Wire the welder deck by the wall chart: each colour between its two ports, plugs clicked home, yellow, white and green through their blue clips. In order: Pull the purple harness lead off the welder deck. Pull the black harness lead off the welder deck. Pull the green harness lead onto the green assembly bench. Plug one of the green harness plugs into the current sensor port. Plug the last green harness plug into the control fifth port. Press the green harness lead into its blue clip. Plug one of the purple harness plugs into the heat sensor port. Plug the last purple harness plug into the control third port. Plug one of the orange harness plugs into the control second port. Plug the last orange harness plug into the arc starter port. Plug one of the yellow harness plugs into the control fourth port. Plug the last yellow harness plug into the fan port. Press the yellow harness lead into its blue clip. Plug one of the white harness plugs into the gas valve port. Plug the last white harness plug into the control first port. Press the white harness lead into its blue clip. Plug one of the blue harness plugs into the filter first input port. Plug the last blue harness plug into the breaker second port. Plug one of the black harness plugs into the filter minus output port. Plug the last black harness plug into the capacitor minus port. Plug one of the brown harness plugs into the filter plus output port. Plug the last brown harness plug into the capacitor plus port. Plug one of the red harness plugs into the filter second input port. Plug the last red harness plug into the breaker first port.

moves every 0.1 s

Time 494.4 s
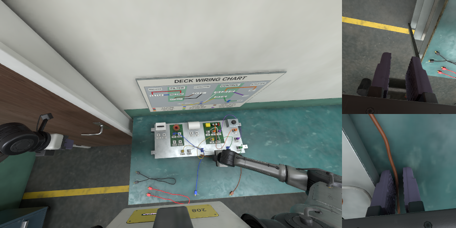C569 R580712251500600500501500400015e640616227 L388631261500600500600500508024e353561191 E496569

hold
hold
hold
hold
hold
hold
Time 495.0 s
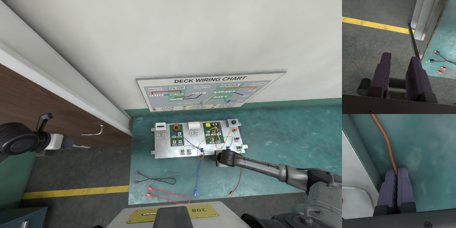C569 R580712251500600500501500400003e641616227 L388631261500600500600500508024e353561191 E496569

R502496499
R504492499
R508488498
R512486498500499500500
R516484496500498500500
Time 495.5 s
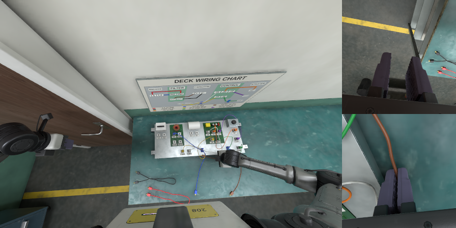C569 R584707250500600500502500400003e643612226 L388631261500600500600500508024e353561191 E496569

R521485494500497500500
R524486490500495500500
R525488486500492500500
R525491481500487500500
R523495476500483500500
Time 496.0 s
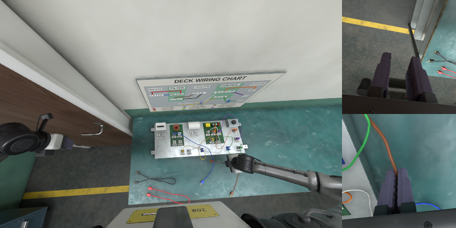C569 R596700243500600500517500401003e650598223 L388631261500600500600500508024e353561190 E496569

R518503472500482500500
R513512471500482500500
R506520477500485500500
R502523485500489500500e495514500
R499521492500493500500
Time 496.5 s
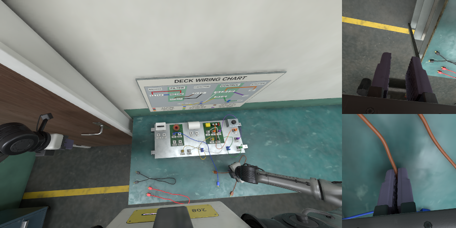C569 R601708232500600500542500409003e651598220 L388631261500600500600500508024e353561191 E496569

R499516496500496499500
R499508497
R500503499500499500500
hold
hold
